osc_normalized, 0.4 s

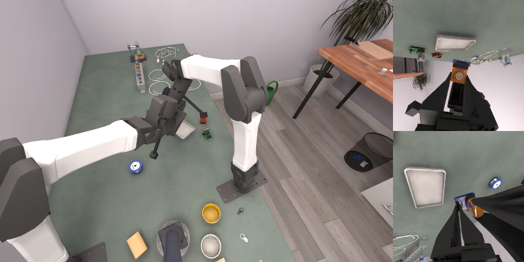R 383 -154 108, 7 49 -87, -70 64 31, 5. L 356 -131 124, 66 -52 -55, 74 59 33, 30. Camera -91 -33 640, 57 -27 -78, -43 -90 0

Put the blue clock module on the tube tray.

[0.000, 0.000, 0.000, 0.000, 0.000, 0.000, 1.00, 0.000, 0.000, 0.000, 0.000, 0.000, 0.000, -0.29]
